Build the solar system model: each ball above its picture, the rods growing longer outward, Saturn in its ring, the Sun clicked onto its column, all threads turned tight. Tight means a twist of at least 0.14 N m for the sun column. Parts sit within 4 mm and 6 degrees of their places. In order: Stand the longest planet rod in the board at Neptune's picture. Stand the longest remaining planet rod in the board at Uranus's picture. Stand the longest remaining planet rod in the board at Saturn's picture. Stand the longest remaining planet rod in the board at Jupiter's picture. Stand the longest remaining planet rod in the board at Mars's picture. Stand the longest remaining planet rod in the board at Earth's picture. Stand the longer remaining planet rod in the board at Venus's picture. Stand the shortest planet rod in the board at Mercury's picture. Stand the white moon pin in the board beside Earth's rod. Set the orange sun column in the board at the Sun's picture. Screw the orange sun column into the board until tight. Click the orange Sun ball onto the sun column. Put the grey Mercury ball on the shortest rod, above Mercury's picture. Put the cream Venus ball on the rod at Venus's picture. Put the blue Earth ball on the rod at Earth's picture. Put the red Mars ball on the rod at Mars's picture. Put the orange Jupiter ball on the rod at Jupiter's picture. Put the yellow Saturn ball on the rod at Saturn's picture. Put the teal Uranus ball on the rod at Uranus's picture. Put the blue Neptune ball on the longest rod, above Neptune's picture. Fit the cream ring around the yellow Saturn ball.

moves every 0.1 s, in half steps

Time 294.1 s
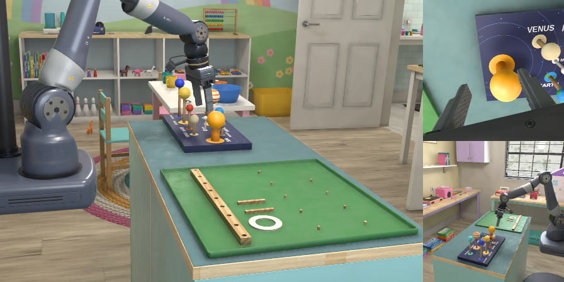C517 R497599656515598508455500590065e429500609

R530514391498524503500
R530516391498524503500
R531514394498524503504
R533514390498524503500
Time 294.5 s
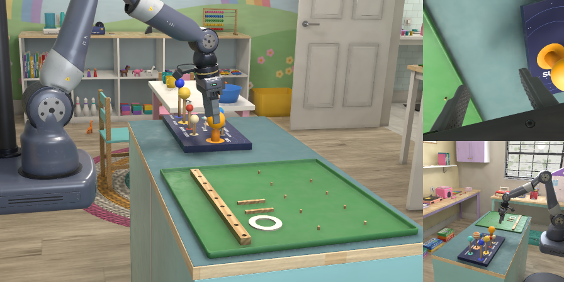C517 R504602632514599505473499596069e431498601

R530516391498524503500
R530516391498524503500
R529514393498524503504
R530514391499524504500
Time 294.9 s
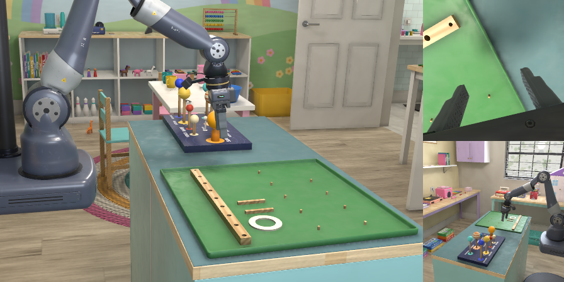C517 R509606612512599502488499599073e435499594

R530516391499524504500
R530516391498524503500
R529516393498524503504
R529516393499524504500
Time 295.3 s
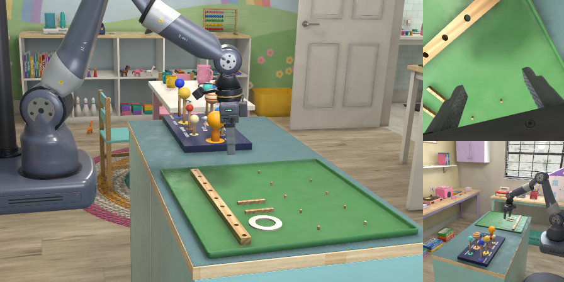C517 R516609589508600500506499600077e442502586

R530516391499524504500
R529514393499524504500
R529514393499524504504
R528516394501524503500
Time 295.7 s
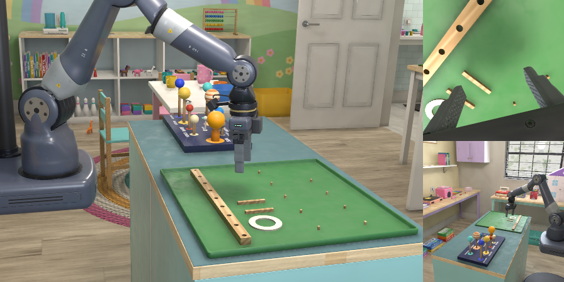C517 R523613562504600500527499596081e450507577

R530516395501526503500
R530514395499526504500
R527514403499528504505
R520512422502532504500
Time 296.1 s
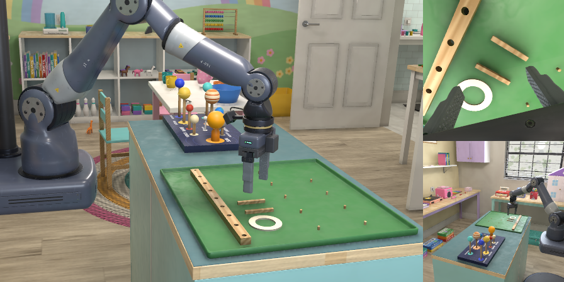C517 R529617541501600500546500589086e458516566

R518514433501526503500
R520518425
R518522433500504500500
R511522457
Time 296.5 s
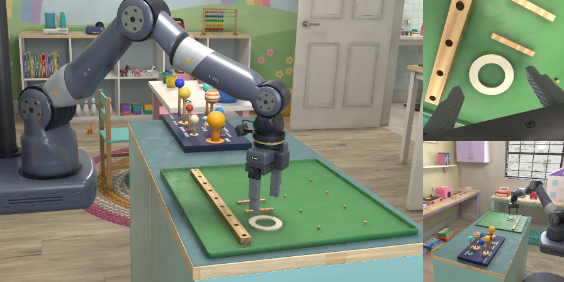C517 R533621526499600501554500584086e463524557

R506518480
R500508493
R498500499
hold
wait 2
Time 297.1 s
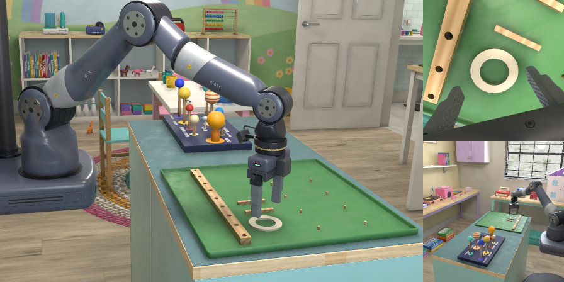C517 R533623525500600501554500584086e464527555

hold
R498498503
hold
hold
hold
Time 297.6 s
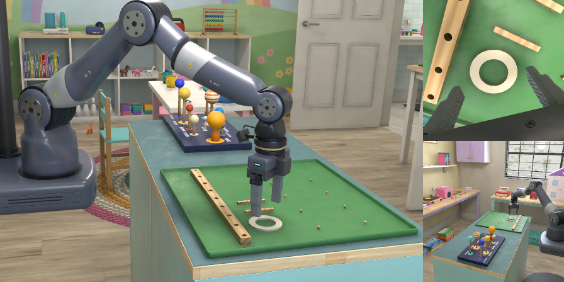C517 R533623525500600501554500584086e464526556

R499516502
R500534500
R498540499
R498534499
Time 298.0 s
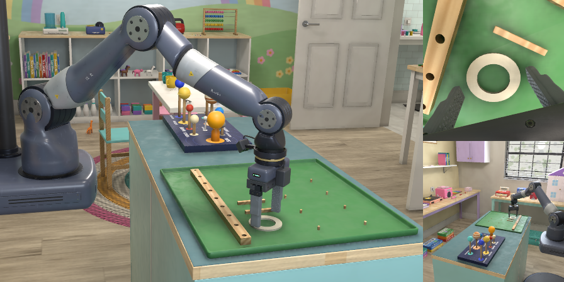C517 R533630525499600501554500584086e466529555

R497522501
R499510502
hold
hold
R497498501500500500484
